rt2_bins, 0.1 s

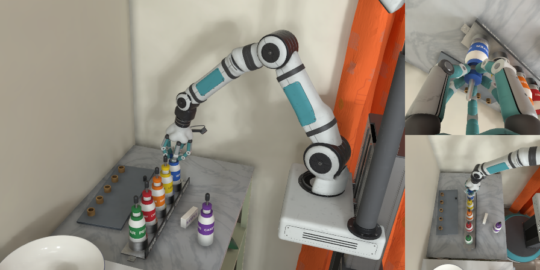R 615 -165 160, 23 -3 -97, 27 96 4, 27, tips 0 -20 146, 22 -7 146, 12 19 147, -13 18 146, -20 -6 145. Base. Camera 139 1166 995, 23 -85 -46, -96 -28 4

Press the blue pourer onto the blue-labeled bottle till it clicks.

0 129 128 129 128 128 128 210 128 128 128 128 128 128 128 128 128 128 128 128 128 128 128 128 128 128
